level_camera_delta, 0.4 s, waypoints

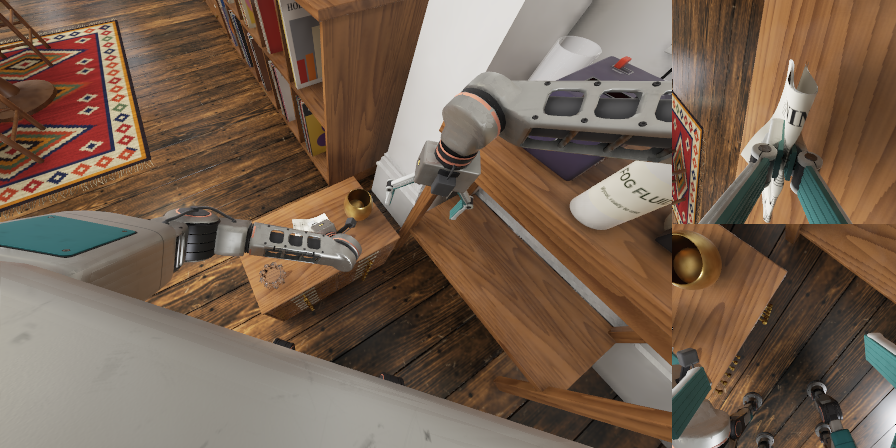R 207 474 292, 0 100 0, 96 0 -27, 144. L -84 719 369, -39 67 64, 34 75 -58, 2. Camera 1121, 0 89 46, 100 0 0

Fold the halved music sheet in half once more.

R500500500 L507540481512501506498
